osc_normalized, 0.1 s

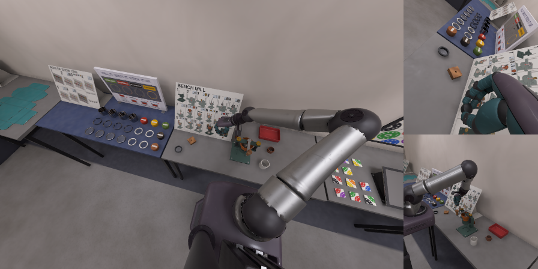R 480 172 995, 1 1 -100, 9 100 1, 11, tips 16 34 124, 24 60 125, 7 60 125, -10 42 57, -22 42 51. Base. Camera 9 171 1716, 50 14 -85, 26 -97 0

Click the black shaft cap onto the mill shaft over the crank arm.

[-0.018, -0.113, 0.084, 0.000, 0.000, 0.000, 1.00, 0.000, 0.000, 0.000, 0.000, 0.000, 0.000, 0.000, 0.000, 0.000, 0.000, 0.000, 0.000, 0.000, 0.000, 0.000, 0.000, 0.000, 0.000]
